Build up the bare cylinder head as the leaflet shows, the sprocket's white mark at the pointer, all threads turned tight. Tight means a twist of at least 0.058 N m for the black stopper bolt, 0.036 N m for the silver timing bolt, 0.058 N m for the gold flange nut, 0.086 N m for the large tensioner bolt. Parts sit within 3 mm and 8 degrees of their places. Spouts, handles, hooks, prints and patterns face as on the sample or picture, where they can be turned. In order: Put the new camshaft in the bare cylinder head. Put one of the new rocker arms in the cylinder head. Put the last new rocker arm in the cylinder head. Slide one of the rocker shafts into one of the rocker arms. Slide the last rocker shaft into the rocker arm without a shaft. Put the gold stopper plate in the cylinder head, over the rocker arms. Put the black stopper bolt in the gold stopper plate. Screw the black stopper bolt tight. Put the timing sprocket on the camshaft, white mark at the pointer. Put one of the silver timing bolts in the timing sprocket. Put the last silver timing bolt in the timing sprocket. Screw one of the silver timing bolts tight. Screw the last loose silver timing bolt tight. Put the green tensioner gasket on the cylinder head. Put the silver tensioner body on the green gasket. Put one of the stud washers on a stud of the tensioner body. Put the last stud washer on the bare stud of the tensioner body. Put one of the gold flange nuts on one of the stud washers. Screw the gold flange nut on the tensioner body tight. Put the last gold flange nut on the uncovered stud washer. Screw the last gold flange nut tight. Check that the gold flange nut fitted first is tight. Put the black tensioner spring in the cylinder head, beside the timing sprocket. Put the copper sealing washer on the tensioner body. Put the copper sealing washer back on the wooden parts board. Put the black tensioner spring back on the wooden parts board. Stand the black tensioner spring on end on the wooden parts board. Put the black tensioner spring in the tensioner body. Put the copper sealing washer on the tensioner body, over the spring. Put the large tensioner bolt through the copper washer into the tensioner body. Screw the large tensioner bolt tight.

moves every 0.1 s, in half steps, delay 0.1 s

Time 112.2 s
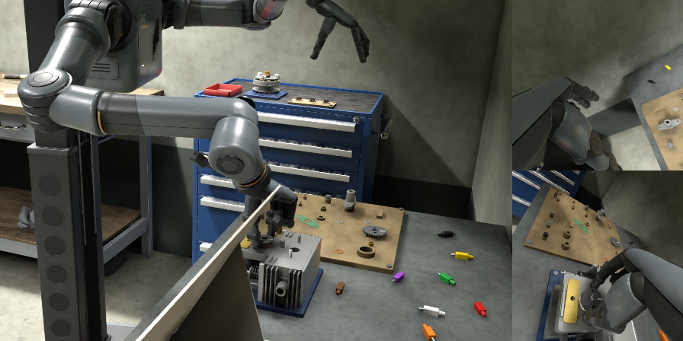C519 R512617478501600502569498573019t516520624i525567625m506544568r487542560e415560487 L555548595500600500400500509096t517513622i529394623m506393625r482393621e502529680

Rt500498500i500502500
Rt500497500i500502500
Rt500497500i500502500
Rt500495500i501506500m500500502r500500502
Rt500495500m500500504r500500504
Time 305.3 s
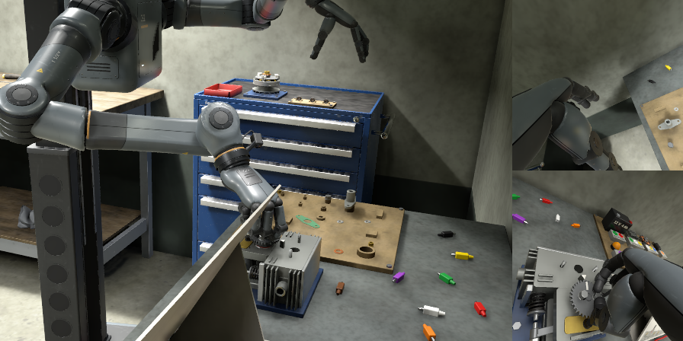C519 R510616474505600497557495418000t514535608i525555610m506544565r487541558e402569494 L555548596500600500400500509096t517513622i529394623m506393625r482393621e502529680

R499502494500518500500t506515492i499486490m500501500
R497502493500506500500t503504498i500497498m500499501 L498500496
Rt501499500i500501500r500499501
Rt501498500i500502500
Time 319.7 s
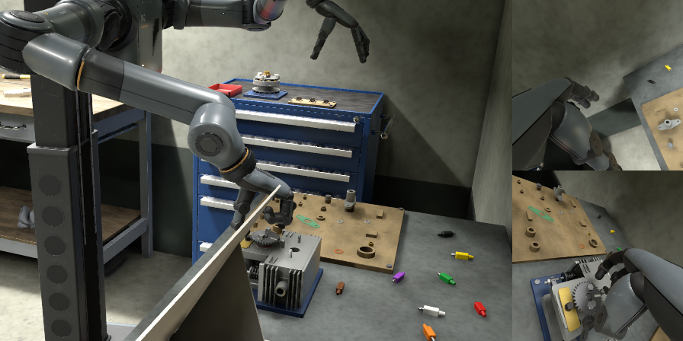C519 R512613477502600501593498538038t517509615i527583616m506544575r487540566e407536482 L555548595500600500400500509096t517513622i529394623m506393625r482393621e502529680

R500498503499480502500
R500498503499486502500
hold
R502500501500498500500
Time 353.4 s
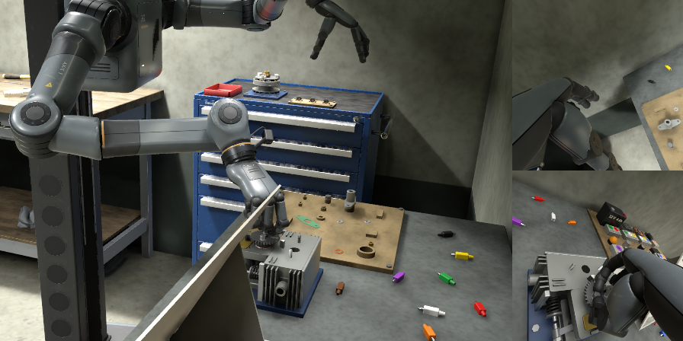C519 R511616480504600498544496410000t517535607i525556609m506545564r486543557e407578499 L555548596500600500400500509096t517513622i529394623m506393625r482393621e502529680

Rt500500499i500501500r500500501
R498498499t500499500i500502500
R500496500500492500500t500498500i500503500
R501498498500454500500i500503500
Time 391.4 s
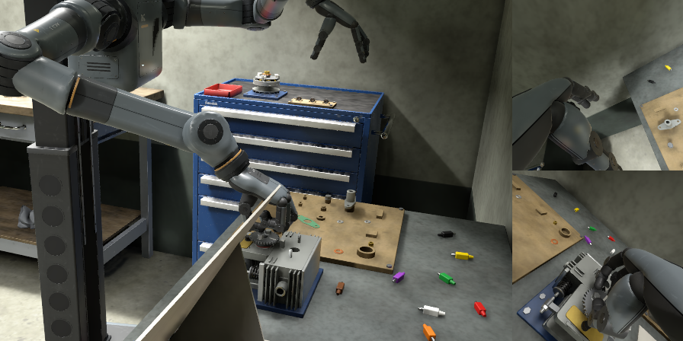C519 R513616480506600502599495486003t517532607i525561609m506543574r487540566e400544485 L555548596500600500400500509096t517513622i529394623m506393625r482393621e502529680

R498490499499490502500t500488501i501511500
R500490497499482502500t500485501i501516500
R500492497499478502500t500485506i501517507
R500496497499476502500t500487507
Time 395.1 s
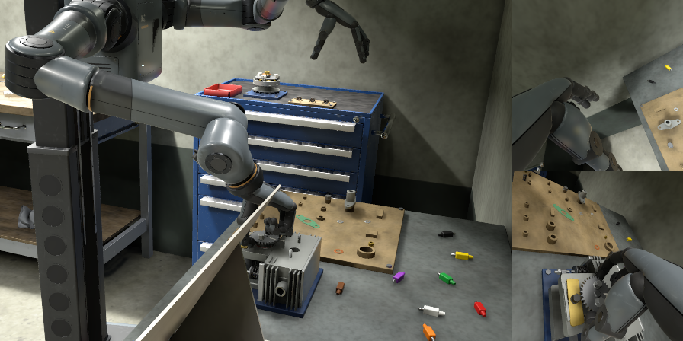C519 R512619477500600500583500556030t517514611i527578613m506543572r487540564e411545483 L555548595500600500400500509096t517513622i529394623m506393625r482393621e502529680

R500498500500474500500m500500497r500500497
R500498500500478500500m500500497r500500497
R500500500500484500500i500495499m500500497
R500498500500492500500t500502500i500497500m500500499r500500499
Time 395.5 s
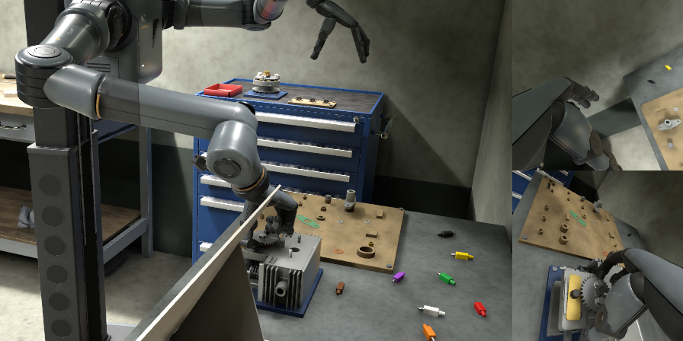C519 R512619477500600500573500569030t517514611i527578612m506544568r487541560e415549484 L555548595500600500400500509096t517513622i529394623m506393625r482393621e502529680

R500496500t500500501i500500501m500500502r500500502
R500492500t500499502i500501502
R499488502t500499502i500501502
R499490502t500498503i500501503
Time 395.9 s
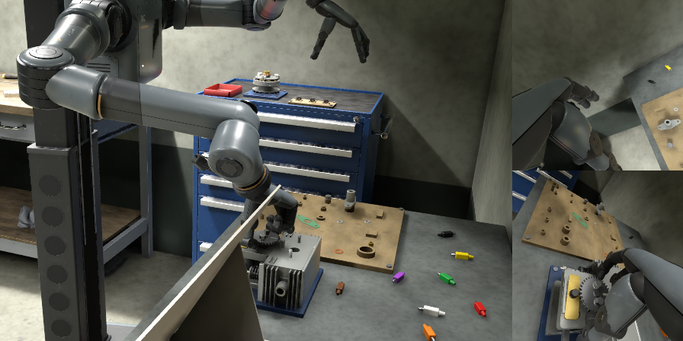C519 R513618477500600500571500570032t517513612i527580614m506543569r487540561e416549484 L555548595500600500400500509096t517513622i529394623m506393625r482393621e502529680

R499492502
R500488500
R500482500t500499501i500501500m500500503r500500503
R500480500t500498500i500502499m500500504r500500504
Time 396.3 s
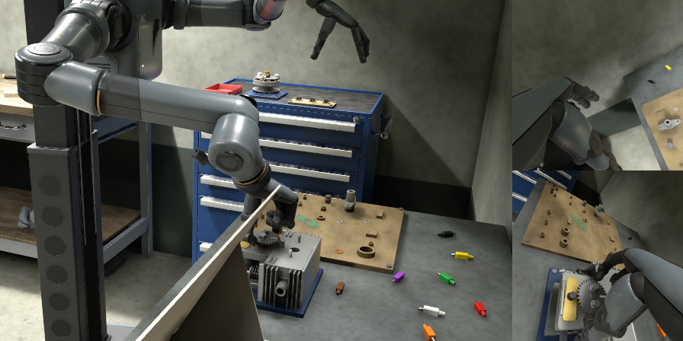C519 R512616477500600500571500570034t517511615i527581617m506544569r487541561e415548484 L555548595500600500400500509096t517513622i529394623m506393625r482393621e502529680

R500478500m500500504r500500504
R500482500i500501500m500500503
hold
Rr500500501
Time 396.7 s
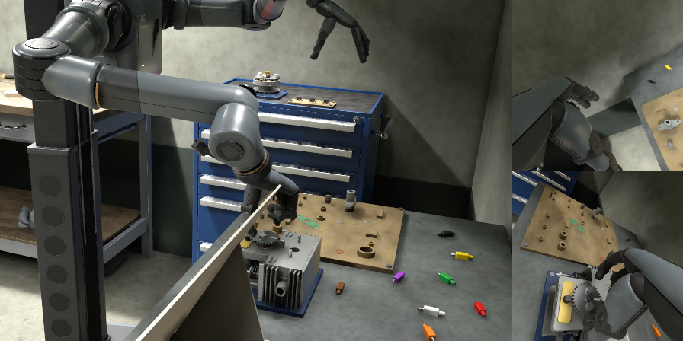C519 R512612477500600500571500570037t517509615i527583616m506543574r487540566e415546483 L555548595500600500400500509096t517513622i529394623m506393625r482393621e502529680

hold
hold
R499496502
R499488502500498500500i500500499
R504478512500494500500t501506493i500494492
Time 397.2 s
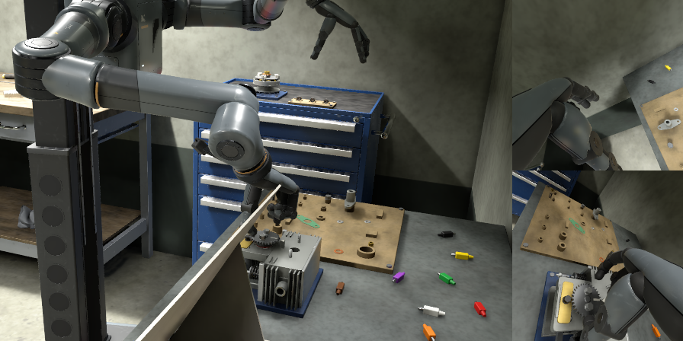C519 R512612477500600500571500570037t517509615i527583616m506543574r487540567e415546483 L555548595500600500400500509096t517513622i529394623m506393625r482393621e502529680

R510468531500486500500t500512493i499489493e510482497
R515470555500476500500t500511494i499489495
R522482577500468500500t499500500i500500499
R529494591500464500500t501504498i500496498m500500498r500500498
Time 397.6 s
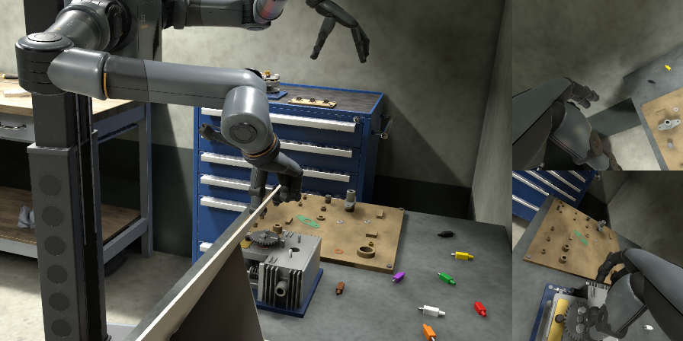C519 R515606486500600500561500579021t517520608i526572609m506543574r487540567e417543483 L555548595500600500400500509096t517513622i529394623m506393625r482393621e502529680

R531500595500464500500t500503500i500498500m500500501r500500501
R529504594500464500500t501502499i500496499m500501500r500500499
R528508596500464500500i500499501m500500501r500500501
R530510597502462501500t500501500i500498500
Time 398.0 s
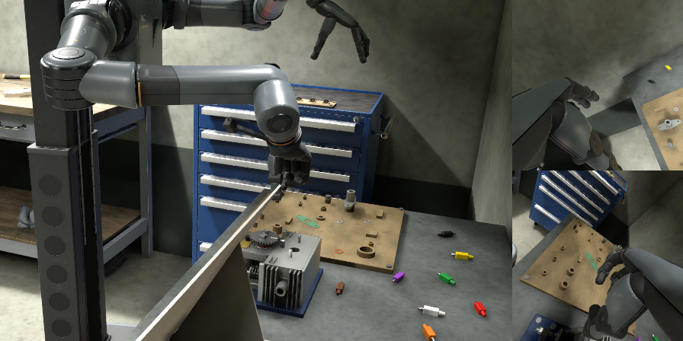C519 R521606506500600500537500593018t518522607i526570608m506544574r487540566e426549484 L555548595500600500400500509096t517513622i529394623m506393625r482393621e502529680

R528512596502462501500t500505499i500495499m500500497r500500498
R529518594500464500500t499501500i500501500m500500501r500500501
R527522593500464500500m500500501r500500501
R527528593500462500500t500498501e568526538
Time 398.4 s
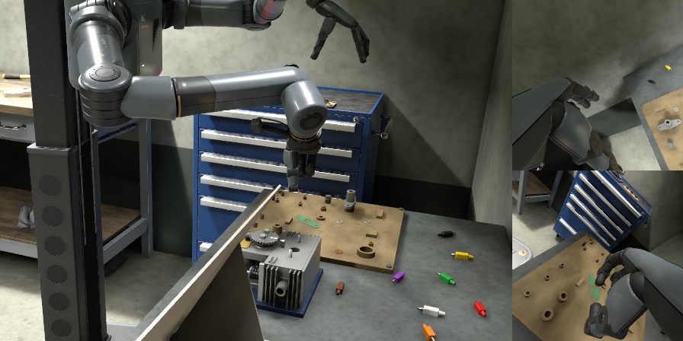C519 R528610526500600500511500599015t517524607i526568608m506544574r487540566e440557490 L555548595500600500400500509096t517513622i529394623m506393625r482393621e502529680

R528536588501462498500
R524548581501464498500
R521560571500464500500
R517568556498466499500
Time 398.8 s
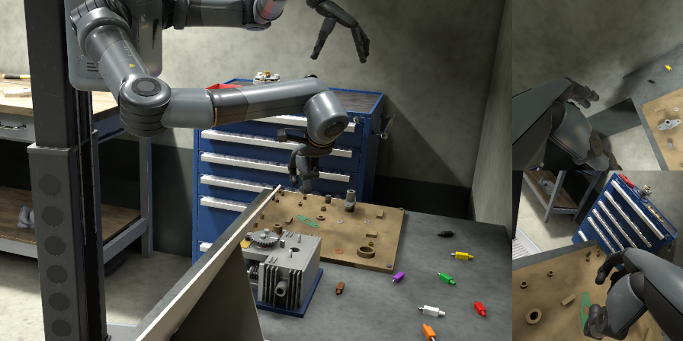C519 R533619545500600500483500598017t517523608i526570609m506544575r487540567e454563499 L555548596500600500400500509096t517513622i529394623m506393625r482393621e502529680

R513572541498470499500
R505560523500478500500
R502540511501488498500
R502520501
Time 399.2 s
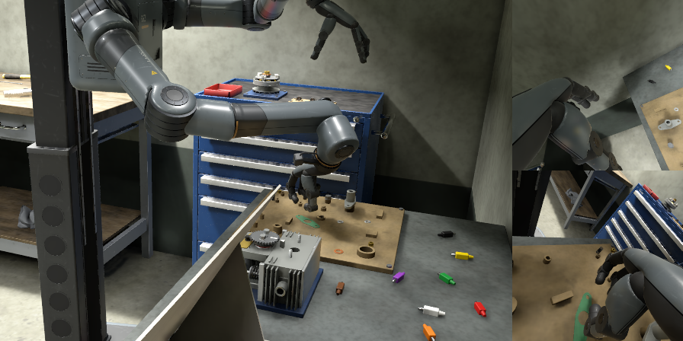C519 R536632552499600500463500593017t517523608i526570609m506544575r487540567e464568510 L555548596500600500400500509096t517513622i529394623m506393625r482393621e502529680

hold
R500500500500500500500
hold
hold
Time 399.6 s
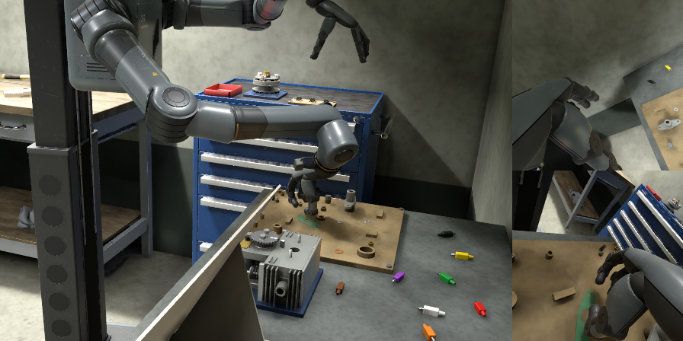C519 R536634552500600500462500593017t517523608i526570609m506544575r487540567e465569511 L555548595500600500400500509096t517513622i529394623m506393625r482393621e502529680

R500502500
R498506499
R498514499
R500522500
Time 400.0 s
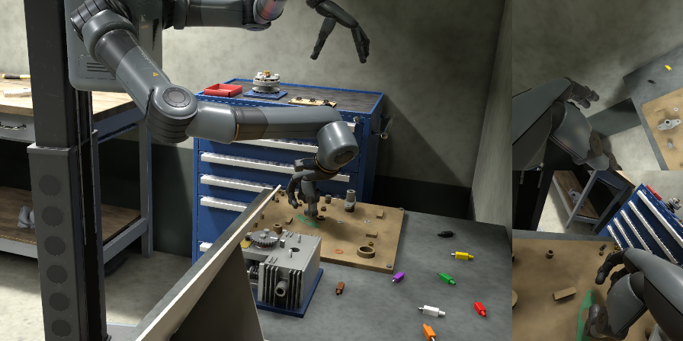C519 R536635552500600500463500593017t517523608i526570609m506544575r487540567e465569512 L555548595500600500400500509096t517513622i529394623m506393625r482393621e502529680

R499522502
R499516502
hold
R500502500
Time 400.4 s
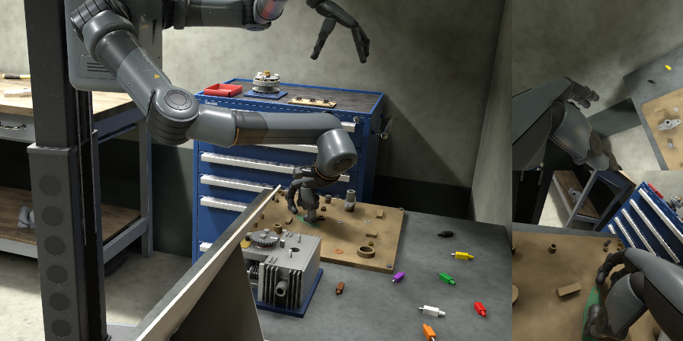C519 R536639553500600500463500593017t518523608i526570609m506544575r487540567e465571513 L555548596500600500400500509096t517513622i529394623m506393625r482393621e502529680

Rt500503500i500497500
Rt500505500i500495500
hold
Rt500502500
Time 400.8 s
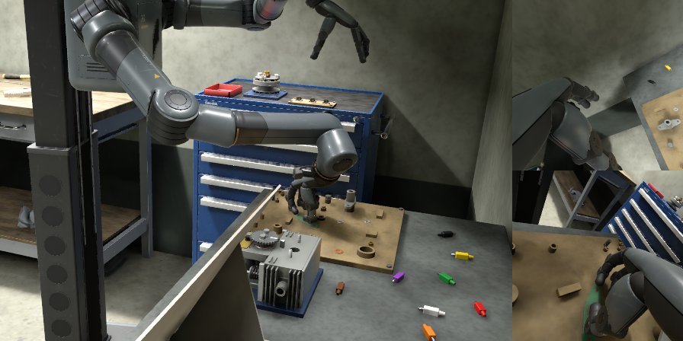C519 R536639553500600500463500593014t517525608i526567609m506544575r487540567e465571513 L555548595500600500400500509096t517513622i529394623m506393625r482393621e502529680

Rt500501499i500498499r500500499
Rt501504498i500495498m500500497r500500497
Rt501506498i500493497
R500498500m500500497r500500497
R500494500t501508498i500492497m500500497r500500497
R500486500m500500497r500500497
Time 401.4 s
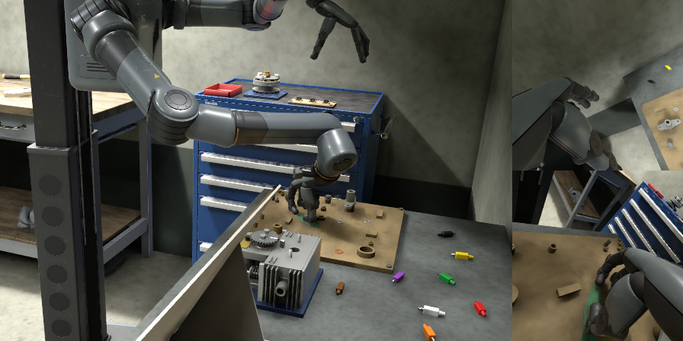C519 R536638553500600500462500593014t517525608i526567609m506544572r487540564e465571513 L555548596500600500400500509096t517513622i529394623m506393625r482393621e502529680

R500478500t501505498i500495498m500500497r500500497
R498478499t501503499i500497499m500500497r500500497
R500484500m500500497r500501498
R500492500
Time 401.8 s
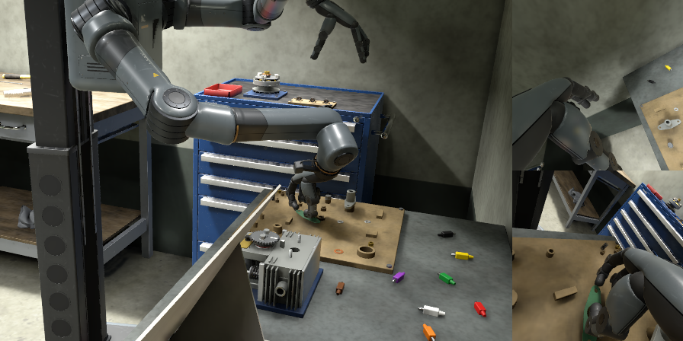C519 R536635552500600500462500593014t517525608i526567609m506544568r487541560e464570512 L555548596500600500400500509096t517513622i529394623m506393625r482393621e502529680

Rm500501499r500501499
hold
hold
R500490497500504500500
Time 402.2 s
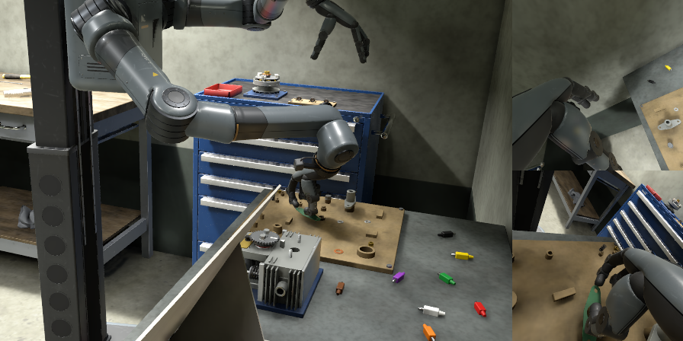C519 R536634552500600500462500593014t517525608i526567609m506545566r487542558e464569511 L555548595500600500400500509096t517513622i529394623m506393625r482393621e502529680

R497476493500508500500
R498456479500514500500
R497440463500522500500e474474457
R494438442500528500500
